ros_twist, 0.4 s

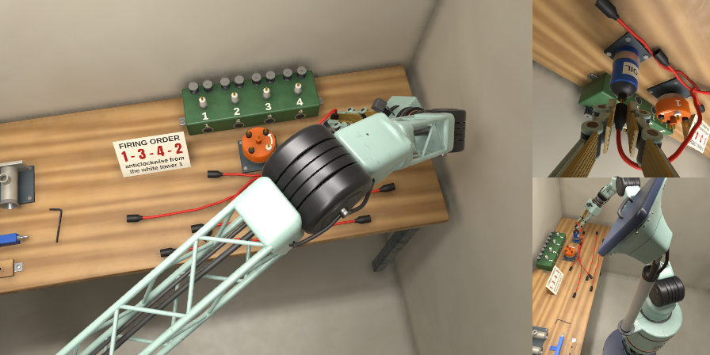R 973 194 166, -12 67 -73, -98 -18 -1, 19. Base. Camera 405 -203 1438, 23 29 -93, 77 -64 0

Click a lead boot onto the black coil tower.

twist: {linear: {x: -0.001, y: 0.006, z: -0.063}, angular: {x: -0.08, y: -0.01, z: -0.01}}
gripper: {position: 0.000}
cmd_vel: {linear: {x: 0.000, y: 0.000}, angular: {z: 0.000}}
